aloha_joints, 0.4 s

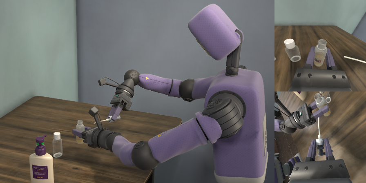R joints 66 34 -41 69 -85 77 -27, 493 -98 97, 17 74 -65, 76 -52 -40, 22. L joints 66 21 -81 72 140 29 106, 576 1 74, 92 -39 -9, -39 -92 0, 29. Torso joints 244. Camera -72 1326 781, 29 -89 -35, -95 -32 2
[1.156, 0.364, -1.408, 1.253, 2.441, 0.505, 1.850, 0.42, 1.152, 0.587, -0.719, 1.207, -1.480, 1.336, -0.464, 0.32, 0.244]

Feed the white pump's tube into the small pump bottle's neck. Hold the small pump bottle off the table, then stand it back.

[1.101, 0.461, -1.438, 1.554, 2.524, 0.708, 1.724, 0.35, 1.218, 0.601, -0.696, 1.382, -1.528, 1.365, 0.499, 0.25, 0.244]
